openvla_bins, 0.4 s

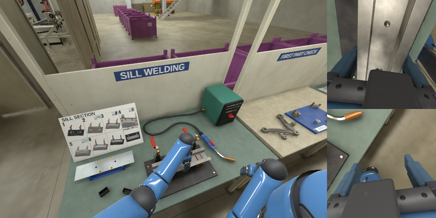R 459 343 652, 24 54 81, 90 20 -40, 94. L 113 324 784, -1 76 65, 33 62 -71, 92. Base. Camera 887, 0 -75 -66

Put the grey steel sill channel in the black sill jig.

128 128 128 128 128 128 255 128 147 145 128 128 128 217 128 128 128
